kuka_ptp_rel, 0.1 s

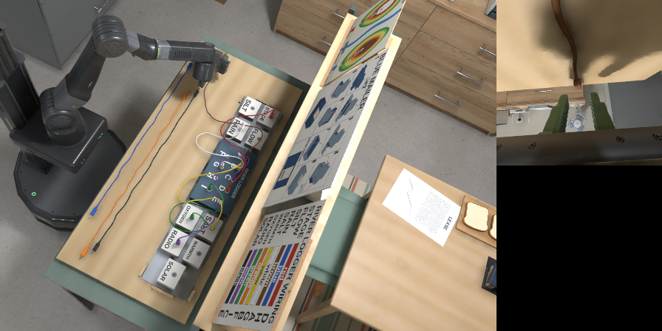R joints -41 38 69 58 47 99, 494 506 55, 1 81 -58, -100 1 0, 30. Torso joints 305. Base. Camera 859 -644 1667, -4 43 -90, 90 41 16

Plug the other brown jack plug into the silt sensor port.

PTP_REL {A1 -0.29, A2 0.70, A3 -0.34, A4 0.26, A5 -0.42, A6 -0.23}
GRIP(25.7)
